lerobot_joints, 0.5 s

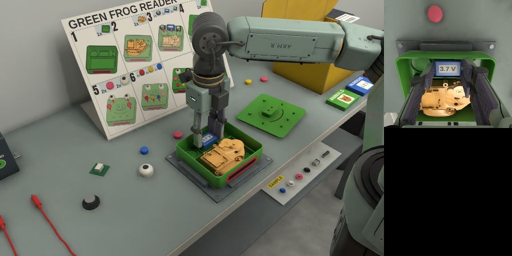R joints 63 103 -77 118 -73 95 50, 635 -12 48, 0 0 -100, 14 -99 0, 44. Torso joints 546. Camera 162 342 555, 64 -42 -64, -56 -83 -1
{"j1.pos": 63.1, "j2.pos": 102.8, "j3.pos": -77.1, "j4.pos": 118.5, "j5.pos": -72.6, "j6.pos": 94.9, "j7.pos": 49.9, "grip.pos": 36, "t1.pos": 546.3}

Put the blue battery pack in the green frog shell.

{"j1.pos": 63.1, "j2.pos": 101.5, "j3.pos": -79.4, "j4.pos": 119.5, "j5.pos": -74.8, "j6.pos": 93.3, "j7.pos": 50.2, "grip.pos": 27, "t1.pos": 546.1}
